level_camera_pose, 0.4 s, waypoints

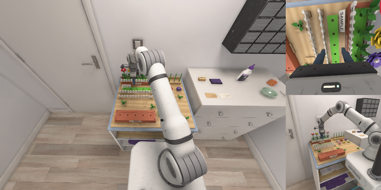R -77 653 693, 0 100 -1, 1 1 100, 54. Base. Head 2 51. Camera 793, 0 78 63, 100 0 0
R481663423500600499501501600054 B500500500 E500500

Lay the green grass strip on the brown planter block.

R489680424500600499502501600054 E499500
